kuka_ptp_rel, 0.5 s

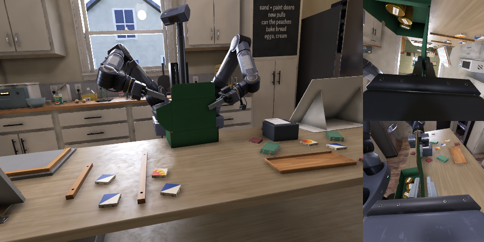R joints 30 32 16 77 35 89 -110, 501 -217 1065, -2 91 -41, 100 0 -5, 17. L joints -5 36 -5 97 57 64 58, 480 10 998, -3 -91 -41, 100 -1 -5, 7. Torso joints 479. Base. Camera 1319 -301 1142, -96 19 -22, 21 98 -6

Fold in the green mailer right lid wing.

R: PTP_REL {A1 0.24, A2 -0.45, A3 -2.64, A4 7.42, A5 -6.75, A6 -8.05, A7 -5.35}
R: GRIP(0.1)
L: PTP_REL {A1 -0.01, A2 -0.08, A3 0.01, A4 0.10, A5 0.01, A6 -0.04, A7 -0.04}
L: GRIP(0.0)
